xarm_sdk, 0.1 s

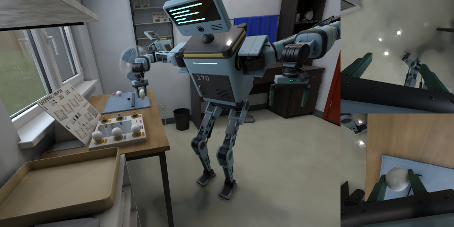R 327 -458 99, 0 -1 -100, 98 -19 0, 48. L 237 460 172, -1 1 -100, 41 -91 -1, 110. Base. Camera 1096 606 474, -65 -66 -39, -68 73 -9
right.set_servo_cartesian([327.1, -458.4, 98.7, 179.8, 0.7, 78.9])
right.set_gripper_position(372)
left.set_servo_cartesian([237.1, 460.3, 171.8, -179.5, 0.4, 24.3])
left.set_gripper_position(850)
base.move(0.0, 0.0, 0.0)

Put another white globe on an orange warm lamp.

right.set_servo_cartesian([359.0, -435.3, 111.1, 180.0, 0.7, 91.9])
right.set_gripper_position(325)
left.set_servo_cartesian([237.2, 460.1, 171.7, -179.4, 0.4, 24.3])
base.move(0.3, -0.1, 0.0)
